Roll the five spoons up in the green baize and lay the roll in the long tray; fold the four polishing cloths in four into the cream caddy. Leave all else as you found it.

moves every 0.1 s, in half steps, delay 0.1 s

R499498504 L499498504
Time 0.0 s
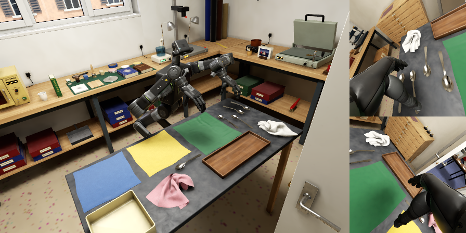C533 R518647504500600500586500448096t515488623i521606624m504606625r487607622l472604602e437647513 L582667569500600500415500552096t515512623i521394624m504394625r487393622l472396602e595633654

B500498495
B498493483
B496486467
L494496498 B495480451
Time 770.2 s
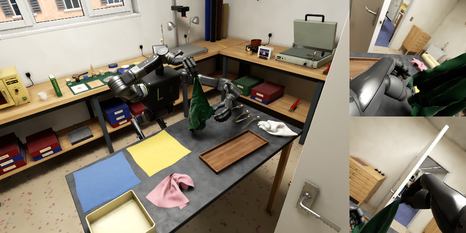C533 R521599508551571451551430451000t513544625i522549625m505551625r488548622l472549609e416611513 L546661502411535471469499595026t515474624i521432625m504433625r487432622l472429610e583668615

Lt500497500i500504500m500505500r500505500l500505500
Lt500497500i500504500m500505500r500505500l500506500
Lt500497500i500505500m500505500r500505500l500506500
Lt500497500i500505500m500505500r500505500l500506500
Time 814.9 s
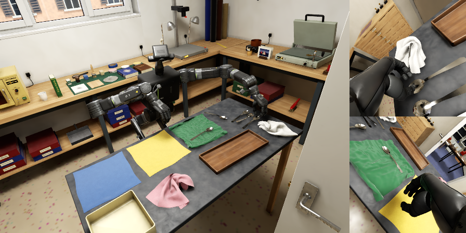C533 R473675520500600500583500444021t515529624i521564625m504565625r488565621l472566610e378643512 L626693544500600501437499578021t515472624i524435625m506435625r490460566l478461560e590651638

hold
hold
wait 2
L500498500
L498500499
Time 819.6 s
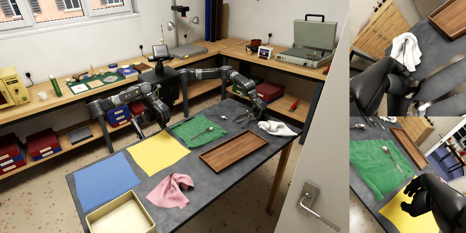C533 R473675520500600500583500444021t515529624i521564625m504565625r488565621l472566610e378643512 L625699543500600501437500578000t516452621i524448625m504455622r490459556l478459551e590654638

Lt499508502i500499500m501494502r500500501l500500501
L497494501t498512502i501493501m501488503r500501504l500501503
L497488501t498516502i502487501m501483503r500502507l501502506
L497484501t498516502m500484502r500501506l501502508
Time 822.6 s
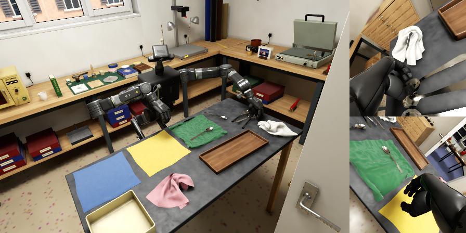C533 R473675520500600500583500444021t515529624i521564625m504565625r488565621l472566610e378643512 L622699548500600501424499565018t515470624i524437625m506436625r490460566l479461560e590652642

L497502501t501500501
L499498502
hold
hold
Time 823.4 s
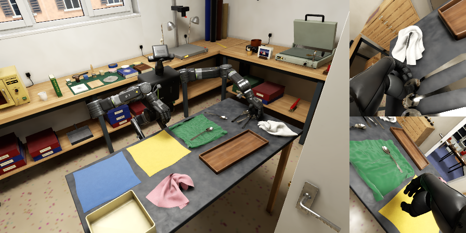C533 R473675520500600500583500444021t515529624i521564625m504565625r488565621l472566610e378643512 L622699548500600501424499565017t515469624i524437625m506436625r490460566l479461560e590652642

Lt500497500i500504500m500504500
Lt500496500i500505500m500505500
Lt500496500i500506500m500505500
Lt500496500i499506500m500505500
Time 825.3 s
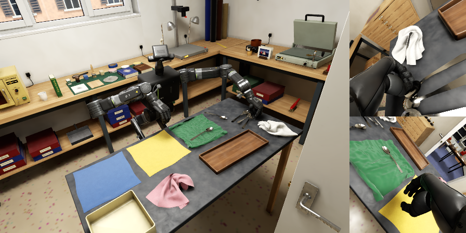C533 R473675520500600500583500444021t515529624i521564625m504565625r488565621l472566610e378643512 L622699548500600501424499565000t515459623i523450625m506449624r490459563l478461557e590652642

hold
L497494501
L497490501
L499482502
L499476502498502499500t501494499i499503499r500500499
L497464507498506499500t501493498i499504499m499503499l501499499
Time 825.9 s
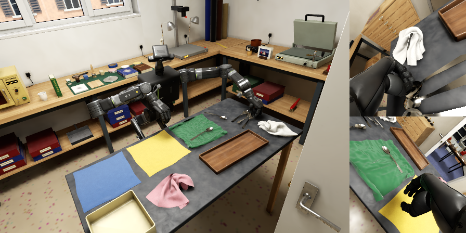C533 R473675520500600500583500444021t515529624i521564625m504565625r488565621l472566610e378643512 L622697548500600500424500565000t515459623i523450625m506449624r490459563l478461557e590652642

L494452515500510500500t501492497
L492442521500516500500t501491497i499506498m499504498r500500499l500499499
L491444524500518500500t501490497m500504498r499499498l500500499
L493456523500514500500t501489496i498506497m500505497l500500499
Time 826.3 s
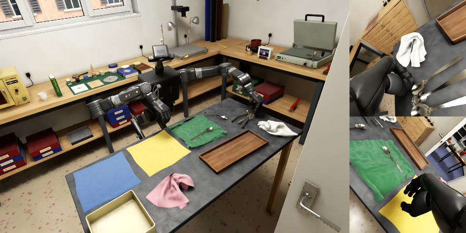C533 R473675520500600500583500444021t515529624i521564625m504565625r488565621l472566610e378643512 L621688550500600500430500571000t515458623i524451625m505450624r490459561l479460555e590650645

L494468515500510500500t501497499i499502499m500501500r500500497l500499498
L497482507t501499500i499501500r500499498l500499498
Lr500500499l500500499
Lr500500501
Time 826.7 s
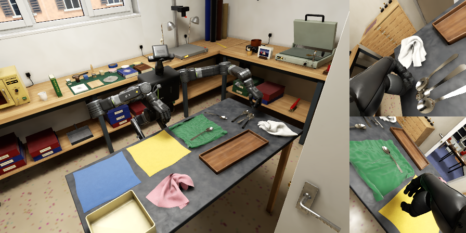C533 R473675520500600500583500444021t515529624i521564625m504565625r488565621l472566610e378643512 L621683553500600500434500575000t515459624i523450626m506450625r490458559l478459553e590648648

Li500502499l501501501
Lt500497499
Lr500500501
Ll500500501
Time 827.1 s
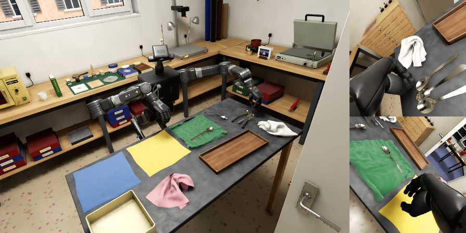C533 R473675520500600500583500444021t515529624i521564625m504565625r488565621l472566610e378643512 L621683553500600500434500575000t515459624i524450625m506450625r490459560l479460554e590648648

L494498500t500499500i499500500m501500500r500500501
L485500494t500505500i501493500m501493500r500500502l500500502
L471504485500498500500t500512500i501488500m501485500l500500503
L455506472500496500500t500514500i501486500m500484500r500500502e499492480
L439510464500496500500i500488500r500500502e499490470
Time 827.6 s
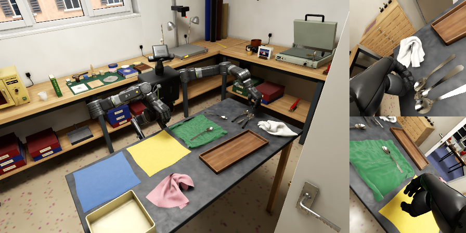C533 R473675520500600500583500444021t515529624i521564625m504565625r488565621l472566610e378643512 L618684552500600500434500575003t515463624i524445625m507444625r490459562l478460556e590648647

L428512458500494500500i499493500r500500502l500500502
L430516459r500500502
L442518466500496500500
L456522475r500501501l501501501
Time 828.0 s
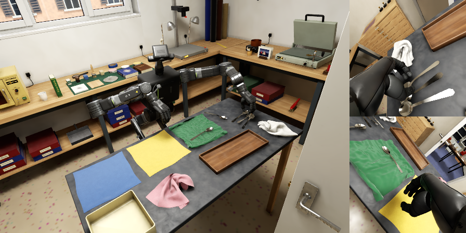C533 R473675520500600500583500444021t515529624i521564625m504565625r488565621l472566610e378643512 L606687544500600500431500573025t515473624i524433625m506433625r490459564l478460559e590647641

L467524481r500501501
L475524486
L480522490r500500501
L485518494
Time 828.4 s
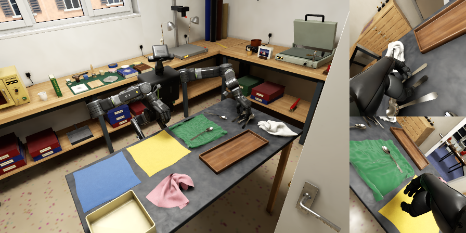C533 R473675520500600500583500444021t515529624i521564625m504565625r488565621l472566610e378643512 L598691539500600500431500572025t515474624i524433625m506433625r490460565l479461560e589649636

L489512496
L494504498
hold
hold
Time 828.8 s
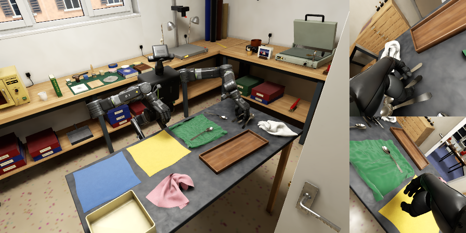C533 R473675520500600500583500444021t515529624i521564625m504565625r488565621l472566610e378643512 L596694538500600500431500572026t515474624i524433625m506433625r490460566l479461560e589650635

hold
L499500502
L499502502
L499506502
L499508502
L499510502e500498500
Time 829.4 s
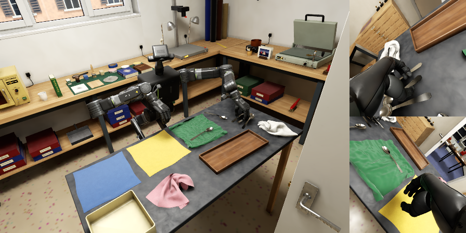C533 R473675520500600500583500444021t515529624i521564625m504565625r488565621l472566610e378643512 L596695538500600500431500572026t515474624i523433625m506433625r490459566l479461560e589650635

L499512504
L499512504
L499510502
L497508501
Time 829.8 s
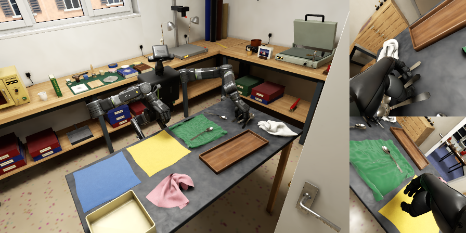C533 R473675520500600500583500444021t515529624i521564625m504565625r488565621l472566610e378643512 L596698538500600500431500572026t515474624i523433625m506433625r490459566l479461560e590650635

L497504501
hold
hold
L499498502
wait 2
Lt500496500i500505500m500504500
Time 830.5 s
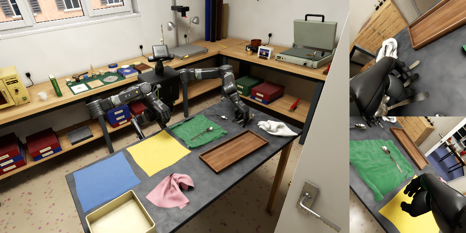C533 R473675520500600500583500444021t515529624i521564625m504565625r488565621l472566610e378643512 L596699538500600500431500572026t515474624i523433625m506433625r490459566l479461560e590651635

hold
Li500505500m500504500
Lt500497500i500505500m500504500
Lt500497500i500505500m500504500
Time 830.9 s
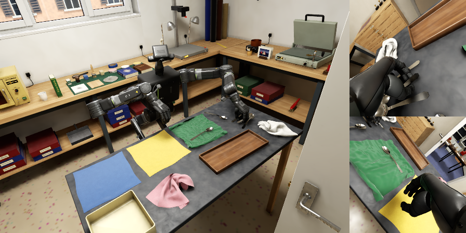C533 R473675520500600500583500444021t515529624i521564625m504565625r488565621l472566610e378643512 L596699538500600500431500572017t515470624i524438625m506437625r490459566l479461560e590651635

Lt500497500i500505500m500504500
Lt500497500i500505500m500504500
Lt500501500i500501499m500504500
Li500500499m500504500
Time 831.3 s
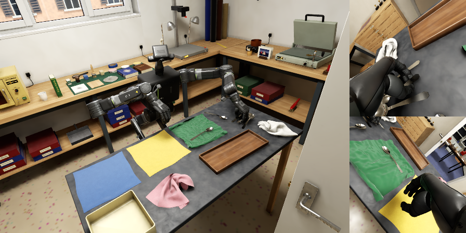C533 R473675520500600500583500444021t515529624i521564625m504565625r488565621l472566610e378643512 L596699538500600500431500572011t515468624i524442626m506442625r490459566l479461560e590651635

Lt500499500i500501500m500499500
Lt501493498i499504499m500500499r500500499l500500499
Lt501491498i499505499m500501499r500500497l500500497
Lt500493499
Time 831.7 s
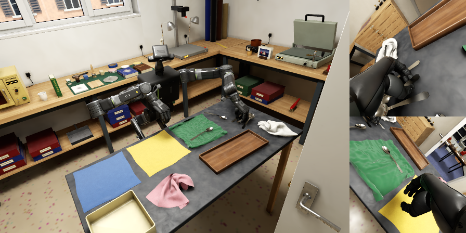C533 R473675520500600500583500444021t515529624i521564625m504565625r488565621l472566610e378643512 L596699538500600500431500572010t515468624i524443626m506442625r490460566l479461559e590651635

Lm500503499r500500497
Lt500495499r500500497l501500498
Ll501499498
Lr500500497l500499498
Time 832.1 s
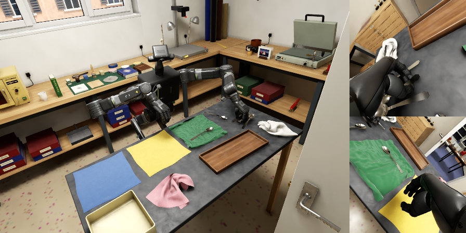C533 R473675520500600500583500444021t515529624i521564625m504565625r488565621l472566610e378643512 L596699538500600500431500572009t515467625i524444625m507443625r490460562l479461556e590651635

hold
hold
Lr499499499l500499499
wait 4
L496498499
L493498495
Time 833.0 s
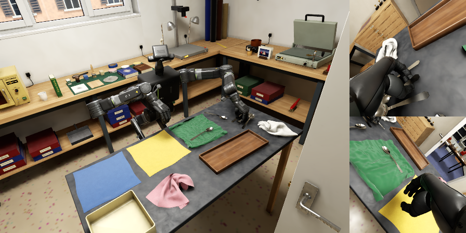C533 R473675520500600500583500444021t515529624i521564625m504565625r488565621l472566610e378643512 L596699538500600500431500572009t515468625i524444625m507443625r490459559l478459554e590651635

L488498491
L483496487
L478496483
L475498480
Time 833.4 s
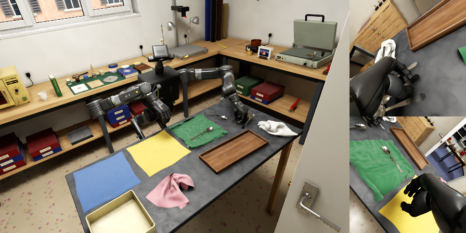C533 R473675520500600500583500444021t515529624i521564625m504565625r488565621l472566610e378643512 L593699536500600500431500572009t515468625i524444625m507443625r490459559l478459554e589651632

L474498477
L474498477
L474496479
L475498480
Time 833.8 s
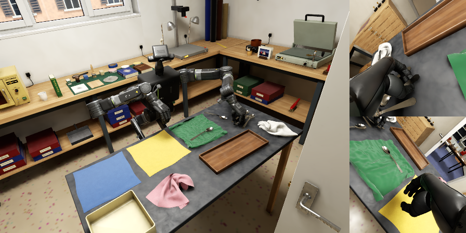C533 R473675520500600500583500444021t515529624i521564625m504565625r488565621l472566610e378643512 L588699531500600500431500572009t515468625i524444625m507443625r490459559l478459554e588651627

L475496480
L475498480e492492476
L475496480
L478496483
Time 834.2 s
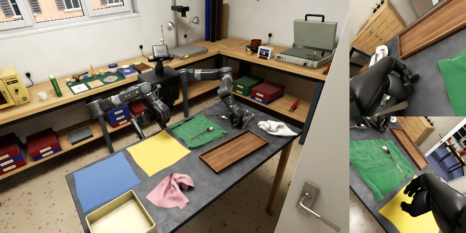C533 R473675520500600500583500444021t515529624i521564625m504565625r488565621l472566610e378643512 L583699527500600500431500572009t515468625i524444625m507443625r490459559l478459554e586650622

L485498488
L491498495
L496498499
hold
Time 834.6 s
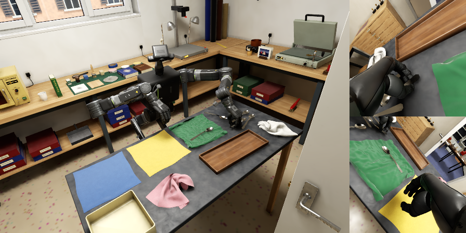C533 R473675520500600500583500444021t515529624i521564625m504565625r488565621l472566610e378643512 L581699525500600500431500572009t515468625i524444625m507443625r490459559l478459554e586650620

hold
L499498502t501495499i500502500m500501500
Lt500498500i500501500
Lt500501500i500499500m500499500
Lt500502500
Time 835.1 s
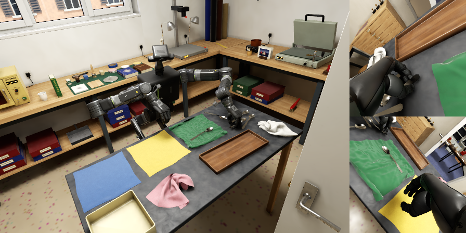C533 R473675520500600500583500444021t515529624i521564625m504565625r488565621l472566610e378643512 L581699525500600500431500572010t515468625i524443626m507442625r490459559l478459554e586650620

Lt500502500i500498500m500498500
Lt500502500i500497500m500497500
Lt500503500i500496500m500496500
Lt500501500i500495500m500496500r500500502l500500501
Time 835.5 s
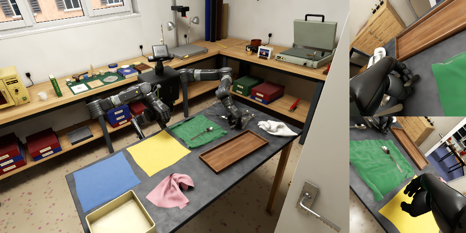C533 R473675520500600500583500444021t515529624i521564625m504565625r488565621l472566610e378643512 L581699525500600500431500572016t515471625i524440626m507439625r490459559l478459554e586650620

Lr500502503l501502503
Lt500499500r501502503
Lr500501503l501501504
Lr500500502l500500502
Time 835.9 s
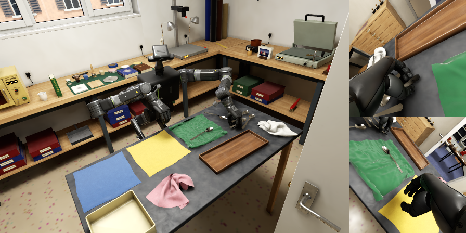C533 R473675520500600500583500444021t515529624i521564625m504565625r488565621l472566610e378643512 L581699525500600500431500572019t515471625i524436626m507437625r490461562l479461557e586650620

Lr500500502l500500502
L499498502501500503500r500500502
L500498500506500507500l500500501
L503498499511500511500
L504498500518500515500r500499501
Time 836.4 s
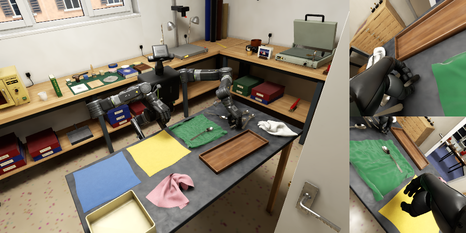C533 R473675520500600500583500444021t515529624i521564625m504565625r488565621l472566610e378643512 L581699525498600502431497572019t515471625i524436626m507437625r490461565l479461559e585650619

L505496498522500521500
L503496497523500524500
L503498497523500524500
L503498499520500520500
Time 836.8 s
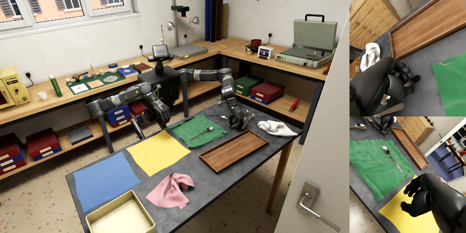C533 R473675520500600500583500444021t515529624i521564625m504565625r488565621l472566610e378643512 L582699524483597517433476570019t515471625i524436626m507437625r490460566l478461559e582650612

L503498499516500515500
L500498500510500508500
L499498502505500504500
Li500499500
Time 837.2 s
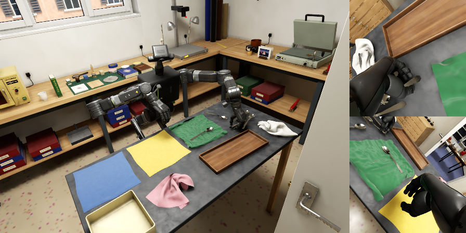C533 R473675520500600500583500444021t515529624i521564625m504565625r488565621l472566610e378643512 L582699524475593526435464567019t515471625i524437626m507437625r490460566l478461559e580650608

hold
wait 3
L503500503i500499500
hold
hold
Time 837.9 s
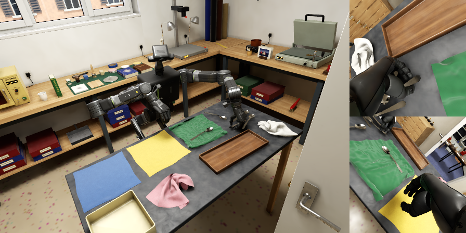C533 R473675520500600500583500444021t515529624i521564625m504565625r488565621l472566610e378643512 L582699524474593527436463567019t515471625i524437625m507437625r490460566l478461559e580650607

Li500498500
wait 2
Lt500493499i500503500m500505500
Lt500493500i500503501
Lm500505500
Lt500495500i500504500m500505500
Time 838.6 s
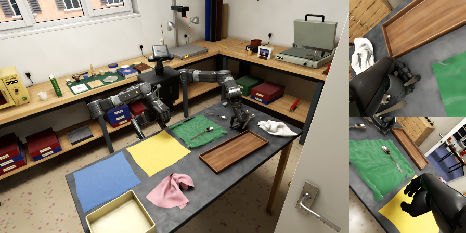C533 R473675520500600500583500444021t515529624i521564625m504565625r488565621l472566610e378643512 L582699524474593527435463567012t515466624i523438625m507440625r490460566l478461559e580650607

Lt500501500i500505500m499500500
Li500505500
Li500505500
Li500506500m500499500
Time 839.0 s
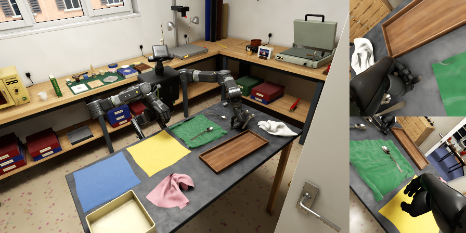C533 R473675520500600500583500444021t515529624i521564625m504565625r488565621l472566610e378643512 L582699524474593527436463567008t515466625i523444626m506441626r490460566l478461559e580650607

Lt501493498i500503499m500503499
Lt502480493i498507496m500509496r500500498l501500498
Lt503476491i498508495m500511495r500500497
Lt501486495i499505498m500506497l501500497
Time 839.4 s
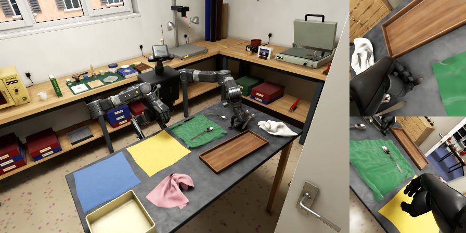C533 R473675520500600500583500444021t515529624i521564625m504565625r488565621l472566610e378643512 L582699524474593527436463567000t515460623i523449624m506444624r490460565l478461559e580650607

Lt502490496i499505498r500500497
Lt500507503i500498501m500498502r500500503l500500502
Lt500503503i500501501m500501503l500500503
Lm500501502
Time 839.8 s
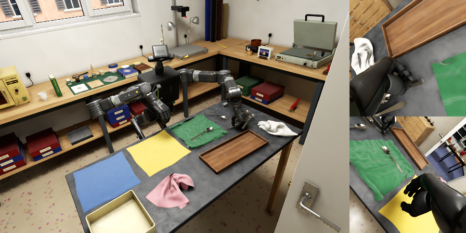C533 R473675520500600500583500444021t515529624i521564625m504565625r488565621l472566610e378643512 L582699524474593527435463567000t515455622i523448624m506447623r490460563l479461557e580650607

Lt500498501m500503501
Lt502488496i499507498m500506497r500500499l500500499
Lt503477490i497512495m499511494r500500497l500500497
L499496502t502480492i497510496m499509495l501500497
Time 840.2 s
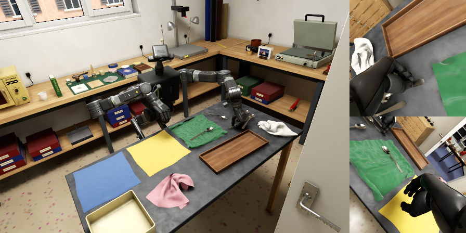C533 R473675520500600500583500444021t515529624i521564625m504565625r488565621l472566610e378643512 L582699524474593527436463567000t515458625i524449626m506448626r490460566l479461559e580650607

L499494502t503478490i496511495m499510494r500500497
L501488503t504473486i496514494m499513493r500500497l501499498
L501484503t504475487i496513494m499512493l500500498
L500478504500504500500t503477488i496512494r500500497l500500498
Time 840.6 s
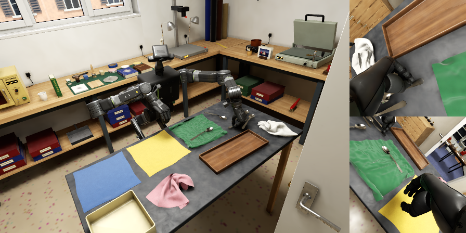C533 R473675520500600500583500444021t515529624i521564625m504565625r488565621l472566610e378643512 L582698524474593527435463567000t515454624i524450625m507449625r490460562l479461556e580649607

L500476506500506500500t503478489r500500497l500500498
L498478510500508500500t506475487i498515493m502513493l500499498
L497482514500508500500t506476487i498514493m503512493r500499497l500499498
L498486512500506500500i497513494m502512493l500499498
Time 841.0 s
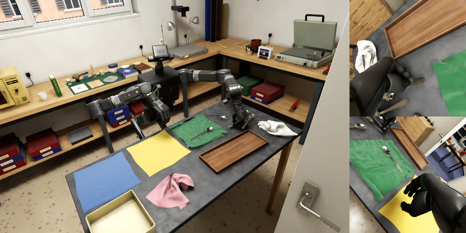C533 R473675520500600500583500444021t515529624i521564625m504565625r488565621l472566610e378643512 L582694525475593528438463569000t513451622i523451625m503450624r490460559l479460553e580648608

L499488508500504500500t504478488i496512494
Li500514493r499499499l500499499
L499496504t507479488i502512494l500499499
Lt505487493i503508497m500510495r500499498l500499498
